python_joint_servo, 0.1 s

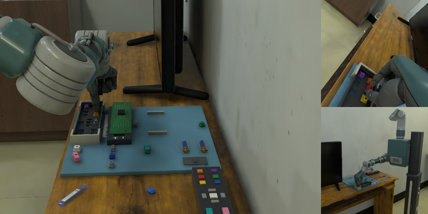R joints 53 32 -85 105 57 -44 -2, 430 86 42, 3 5 -100, 26 96 6, 1, tips 16 35 124, 16 58 126, 7 44 68, -10 41 61, -21 40 55. Torso joints 625. Base. Camera 253 -1047 516, 27 88 -39, 95 -30 -1
arm.servo_j([0.934, 0.554, -1.477, 1.830, 0.988, -0.769, -0.029])
arm.gripper.move(0.001)
arm.move_thumb(0.016, 0.035, 0.124)
arm.move_index(0.016, 0.058, 0.126)
arm.move_middle(0.007, 0.044, 0.068)
arm.move_ring(-0.010, 0.041, 0.061)
arm.move_little(-0.021, 0.040, 0.055)
torso.move(0.625)
base.move(0.000, 0.000, 0.000)

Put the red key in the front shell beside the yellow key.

arm.gripper.move(0.003)
arm.move_thumb(0.016, 0.033, 0.124)
arm.move_ring(-0.010, 0.041, 0.060)
arm.move_little(-0.021, 0.040, 0.054)
